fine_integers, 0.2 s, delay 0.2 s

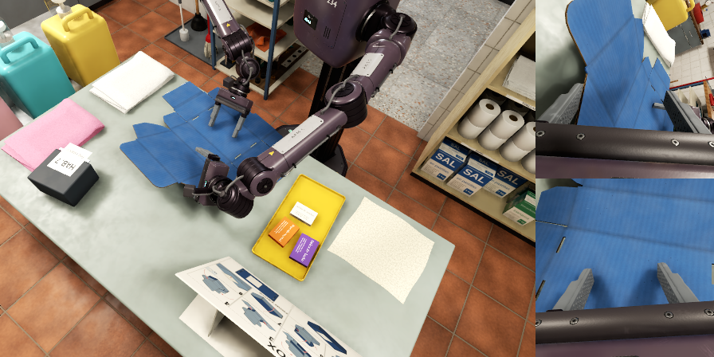R 514 13 878, 67 29 -68, 40 -92 0, 80. L 700 149 963, 1 -89 -46, -61 -37 70, 101. Base. Camera 915 623 1749, -39 -36 -85, -78 62 9
51389,1302,87799,-26823,-5582,-11669,8000,69995,14922,96342,19678,-6666,4126,10051,0,0,0

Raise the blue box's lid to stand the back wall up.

51041,1173,86131,-27080,-5704,-11158,8000,64308,14323,99233,16361,-7930,5871,10000,5,7,1
